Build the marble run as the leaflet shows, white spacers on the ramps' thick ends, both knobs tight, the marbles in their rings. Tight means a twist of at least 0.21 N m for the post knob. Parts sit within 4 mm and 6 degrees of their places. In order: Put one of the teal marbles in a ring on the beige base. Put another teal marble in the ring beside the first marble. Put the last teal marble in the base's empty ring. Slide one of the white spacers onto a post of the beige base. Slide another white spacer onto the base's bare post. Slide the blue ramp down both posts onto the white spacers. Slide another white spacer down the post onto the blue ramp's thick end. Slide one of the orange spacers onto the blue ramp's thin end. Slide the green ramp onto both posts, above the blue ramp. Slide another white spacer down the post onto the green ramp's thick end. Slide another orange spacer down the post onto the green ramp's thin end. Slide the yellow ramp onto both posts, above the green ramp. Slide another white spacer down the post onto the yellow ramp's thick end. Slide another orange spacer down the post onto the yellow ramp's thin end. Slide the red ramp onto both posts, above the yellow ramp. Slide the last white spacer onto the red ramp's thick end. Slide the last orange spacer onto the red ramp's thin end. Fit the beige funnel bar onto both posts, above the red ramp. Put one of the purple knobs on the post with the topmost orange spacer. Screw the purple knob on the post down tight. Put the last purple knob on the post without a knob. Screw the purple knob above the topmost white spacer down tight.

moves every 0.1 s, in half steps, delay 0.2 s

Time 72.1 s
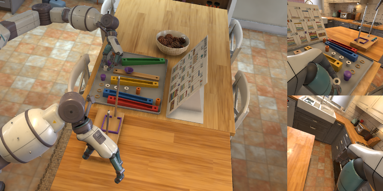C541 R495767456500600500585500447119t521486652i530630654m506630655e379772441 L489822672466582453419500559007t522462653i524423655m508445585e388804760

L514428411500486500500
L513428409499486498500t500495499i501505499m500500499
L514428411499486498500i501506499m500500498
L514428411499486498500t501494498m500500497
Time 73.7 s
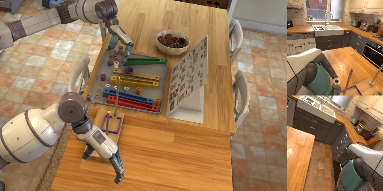C541 R495767456500600500585500447119t521486652i530630654m506630655e379772441 L502760599485582444403499525007t522461653i524424655m509444579e431774721

L503482480499496498500t501494499i501506498
Lt501496500i501504499m500501501
Lt500497499i500503499m500501503
Lm500501504
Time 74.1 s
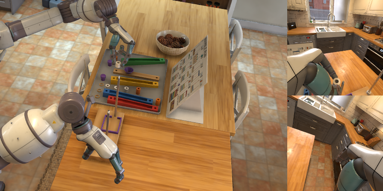C541 R495767456500600500585500447119t521486652i530630654m506630655e379772441 L503756593488582444402500521007t522462653i524424655m509444579e433770717

Lt501496499i500503499
Lm500500502
hold
hold
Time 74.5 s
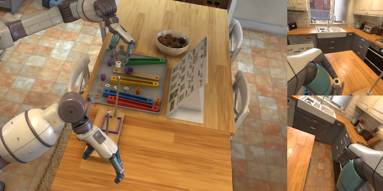C541 R495767456500600500585500447119t521486652i530630654m506630655e379772441 L503756594488582444402500521007t522462653i524424655m509445583e433770717

L505506480
L509510460
L510516449t500496499m500500501
L509520458t500497499
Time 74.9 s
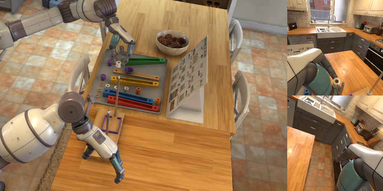C541 R495767457500600500585500447119t521486652i530630654m506630655e379772441 L503757591488582444402500521007t522462653i524424655m509445584e435770714

L505524474
L502526493
L501526502
L499526502e496508509
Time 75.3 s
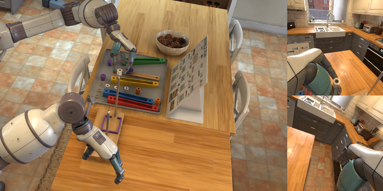C541 R495767456500600500585500447119t521486652i530630654m506630655e379772441 L505762584488582444402500521007t522462653i524424655m509445584e437772711

L500532500e495510512
L499542498
L500560500
L500574500
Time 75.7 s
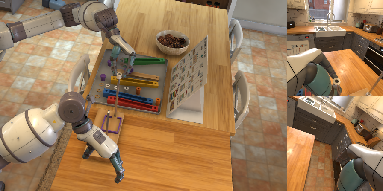C541 R495767456500600500585500447119t521486652i530630654m506630655e379772441 L505767584488582444402500521007t522462653i524424655m509445584e436775713

L500582500e495542518
L500586500e493540519
L498584501e492538517
L498584501e494542514
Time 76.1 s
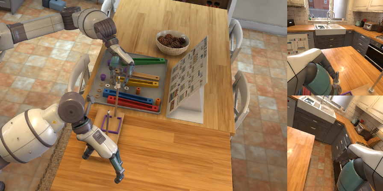C541 R495767456500600500585500447119t521486652i530630654m506630655e379773441 L505784584488582444402500521007t522462653i524424655m509445584e435783716

L498584501e493544512
L500586500e493544512
L500584500e493538510
L498588501e493542510
